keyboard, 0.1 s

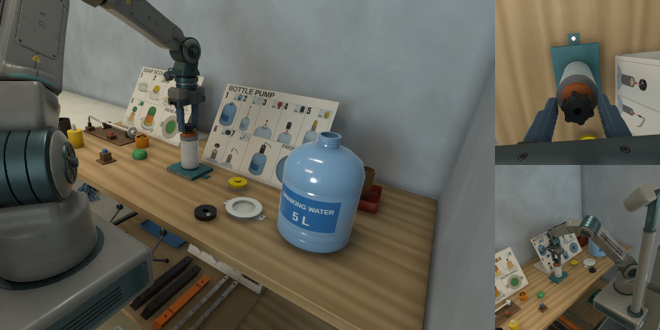R -173 270 857, 1 100 0, 57 0 82, 47. Base. Camera 429, 2 42 91, 100 -5 0

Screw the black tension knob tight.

> q12
